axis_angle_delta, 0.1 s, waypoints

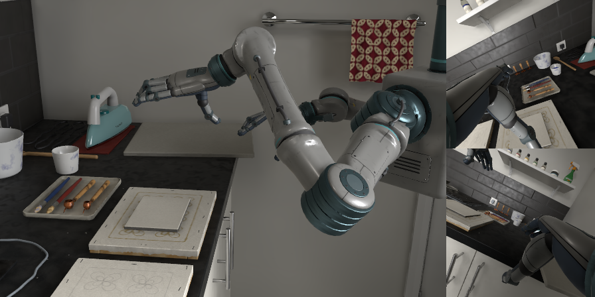R 437 155 994, 22 56 -80, 66 52 54, 93, tips 15 -10 122, 21 103 119, 4 105 123, -13 105 119, -28 102 98. L 406 460 1136, 40 0 -92, -64 -71 -28, 93, tips 14 37 105, 21 -131 99, 4 -132 103, -13 -132 99, -32 -124 77. Camera -422 1135 1422, 68 -66 -32, -70 -71 1

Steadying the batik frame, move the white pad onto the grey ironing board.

right position: 0.0 0.0 0.0; rotation: -0.51 0.85 -0.10 0.6; index: 0.0 0.0 0.0; ring: 0.0 0.0 0.0
left position: 0.0 0.0 0.0; thumb: 0.1 0.0 0.0; index: 0.0 0.0 0.0; middle: 0.0 -0.1 0.0; ring: 0.0 0.0 0.0; little: 0.0 0.0 0.0
